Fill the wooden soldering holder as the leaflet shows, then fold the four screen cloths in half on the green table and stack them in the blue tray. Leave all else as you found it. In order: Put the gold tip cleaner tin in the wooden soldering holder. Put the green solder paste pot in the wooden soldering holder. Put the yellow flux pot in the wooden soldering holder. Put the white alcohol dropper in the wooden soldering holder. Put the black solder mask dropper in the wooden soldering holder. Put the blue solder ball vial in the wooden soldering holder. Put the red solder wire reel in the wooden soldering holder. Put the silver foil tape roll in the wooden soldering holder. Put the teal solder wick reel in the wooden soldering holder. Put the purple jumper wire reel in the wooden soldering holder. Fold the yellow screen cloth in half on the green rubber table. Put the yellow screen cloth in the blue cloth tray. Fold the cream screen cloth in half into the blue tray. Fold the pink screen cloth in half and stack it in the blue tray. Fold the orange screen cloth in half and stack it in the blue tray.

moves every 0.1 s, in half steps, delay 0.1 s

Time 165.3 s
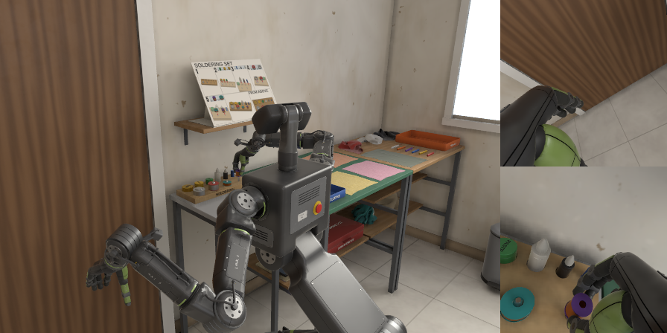C518 R485657718481598495451495587024t515525624i524563626m506565625r490541559l478540554e582612681 L410661477500600500575500434096t515512623i521394624m504394625r487393622l472396602e484659453

R499510502
R499512502
R499512502
R499512502
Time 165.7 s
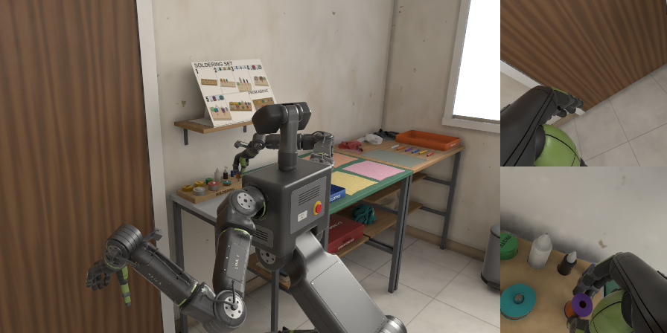C518 R485660718481598496451495587024t515525624i524563626m506564625r490541559l478540554e582613682 L410661477500600500575500434096t515512623i521394624m504394625r487393622l472396602e484659453

R499512502e503496499
R499512502
R499510502
R499512502
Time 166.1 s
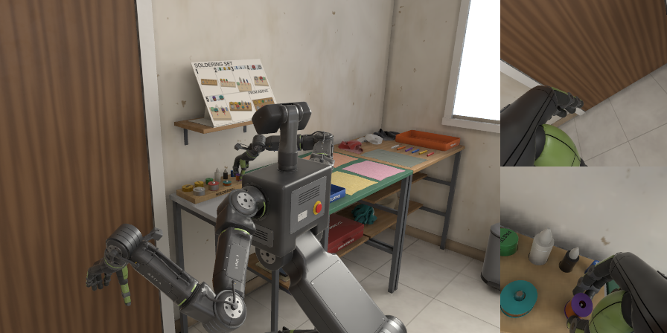C518 R485662718481598496451494587024t515525624i524563626m506564625r490541559l478540554e582613682 L410661477500600500575500434096t515512623i521394624m504394625r487393622l472396602e484659453

R499512502
R500510500
R502508501
R499500502t500508499i499495499r499501499l500501499
